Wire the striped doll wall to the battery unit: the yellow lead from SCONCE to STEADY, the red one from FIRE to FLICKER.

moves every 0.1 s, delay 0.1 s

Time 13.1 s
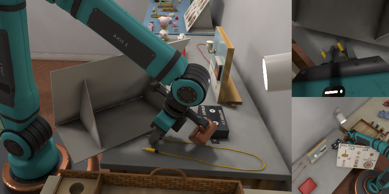C534 R507634390465591521553500585019

hold
hold
hold
R500495501
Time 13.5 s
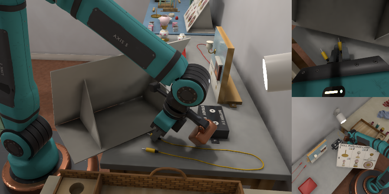C534 R507634390465591522553500585011

R500488501
R502475502500496500500
R506463504501491499500
R514454508503482499500
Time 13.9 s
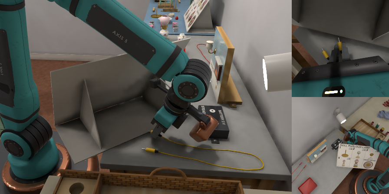C534 R507628390465591520550500587011

R521449512504473498500
R528446515505465498500
R533445517507459498500
R536445519508456499500
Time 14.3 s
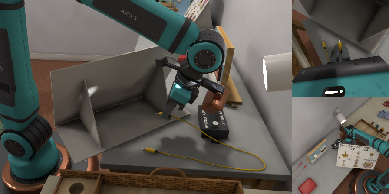C534 R516611394461592512516494599011

R537447521508455500500
R536451523508455501500
R534454526508456502500
R531461529507456503500
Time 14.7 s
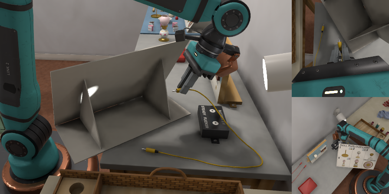C534 R528594401458591499465485593011

R528468531506455504500
R523477535504455505500
R518486538502455507500
R513496541499456508500
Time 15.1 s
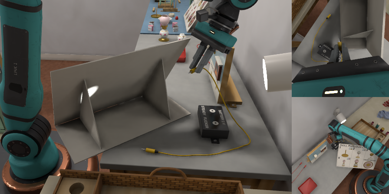C534 R537586412458589482425478563011

R509504543497456509500
R505513544495456510500
R502519545494456511500
R499524546492457511500
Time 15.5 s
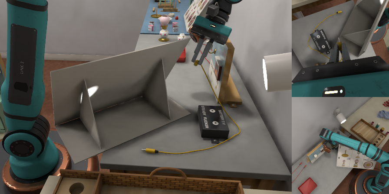C534 R539589427464583457407470520011

R497527546492458511500
R497529546491458511500
R498530546491458512500
R500531547490458512500
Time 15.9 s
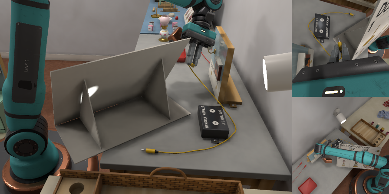C534 R539599442480573435412457478011

R501531548490458513500
R504531549490458514500
R508532550490458515500
R513534552490459517500
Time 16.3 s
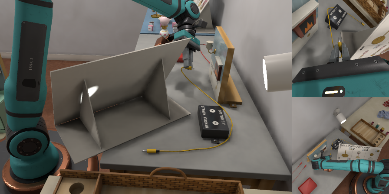C534 R540610458505563423439441448011

R517535553489460517500
R520534552489463517500
R521533549490467516500
R518526539492474513500
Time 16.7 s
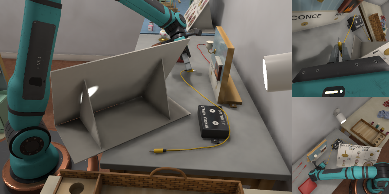C534 R546622476527557422478425438011

R514519527494482510500
R508510515497490505500
R503504506499495502500
hold
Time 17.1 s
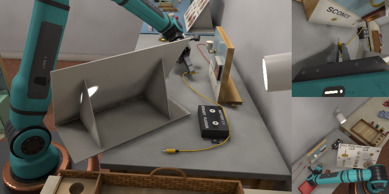C534 R550627483534555424495420440011

R499499500
hold
R499498500500500500500
R499499499
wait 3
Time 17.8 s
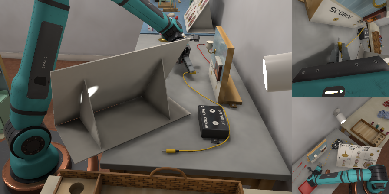C534 R550627483535555424495420440011

hold
R500498498
hold
hold
R499498499
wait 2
R503498499
